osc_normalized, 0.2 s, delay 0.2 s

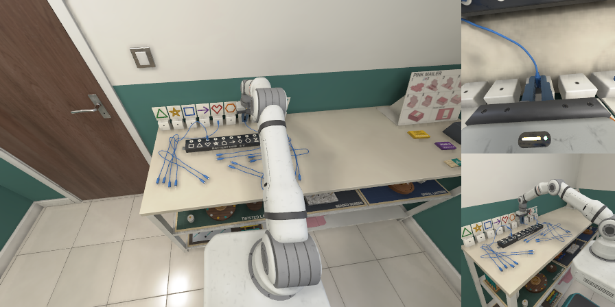R 803 -15 46, 14 1 -99, -4 100 0, 10. Base. Camera -2 143 687, 65 -6 -76, -9 -100 0

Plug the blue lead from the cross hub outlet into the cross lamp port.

[-0.048, -0.002, -0.001, 0.000, 0.020, 0.000, 1.00, 0.000, 0.000, 0.000]
